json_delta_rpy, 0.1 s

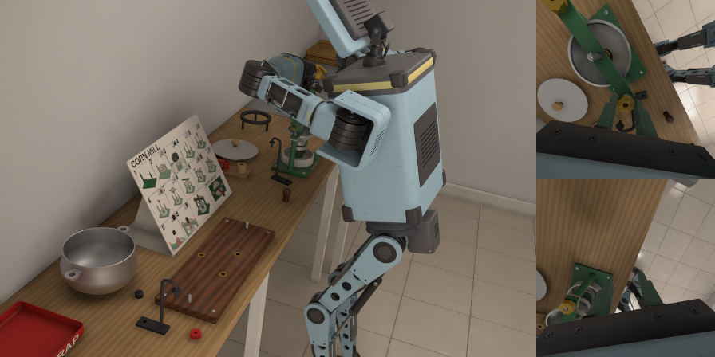R 299 -393 180, 0 0 -100, -76 -65 0, 42. L 349 -112 189, 0 0 -100, -79 61 0, 29. Base. Camera -445 1727 1020, 38 -80 -47, -87 -48 10

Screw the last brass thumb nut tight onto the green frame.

{"left": {"position": {"x": 0.1, "y": -0.1, "z": -1.5}, "grip": 0.00}}
